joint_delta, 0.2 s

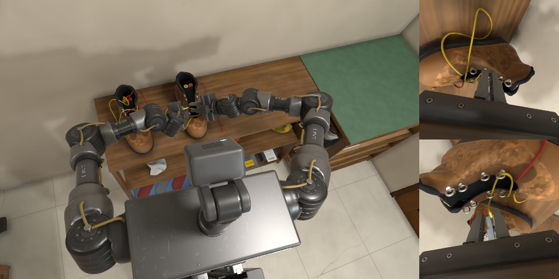R joints 71 40 -98 104 -20 -19 22, 592 -97 156, 48 61 -63, -74 -11 -67, 18. L joints 64 12 -86 95 -42 -58 47, 595 -46 144, 67 -31 -68, 73 11 67, 4. Torso joints 840. Base. Camera -26 91 1196, 39 -19 -90, -24 -97 10

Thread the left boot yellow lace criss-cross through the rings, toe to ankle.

R492483500476507505493500 L500501499500502500499496
